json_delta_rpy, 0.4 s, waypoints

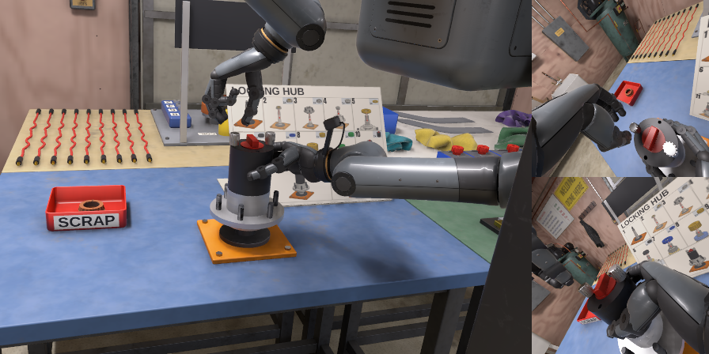R 478 19 168, 43 86 -29, 89 -46 -5, 77, tips 10 1 123, 28 93 125, 6 95 125, -17 95 121. L 483 62 268, 1 0 -100, -75 -67 0, 28, tips 17 -24 123, 26 -69 125, 6 -69 124, -13 -40 67. Base. Camera -294 539 505, 76 -55 -36, -56 -83 8

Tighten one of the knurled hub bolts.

{"right": {"position": {"x": -0.6, "y": -1.4, "z": -4.3}, "rotation": {"roll": 0.0, "pitch": 0.6, "yaw": 0.0}, "grip": 0.64, "thumb": {"thumb_x": 4.2, "thumb_y": 42.0, "thumb_z": -4.1}, "index": {"index_x": 0.0, "index_y": -23.9, "index_z": -1.0}, "middle": {"middle_x": -1.0, "middle_y": -13.2, "middle_z": -1.1}, "ring": {"ring_x": 1.0, "ring_y": -6.5, "ring_z": 0.6}}, "left": {"position": {"x": 1.8, "y": -8.3, "z": -23.7}, "rotation": {"roll": 0.0, "pitch": 0.0, "yaw": 2.2}, "grip": 0.30, "thumb": {"thumb_x": -0.1, "thumb_y": 0.2, "thumb_z": 0.0}, "index": {"index_x": -0.1, "index_y": -0.3, "index_z": -0.2}, "middle": {"middle_x": 0.0, "middle_y": 0.6, "middle_z": 0.3}, "ring": {"ring_x": -0.3, "ring_y": 0.6, "ring_z": -0.6}}}
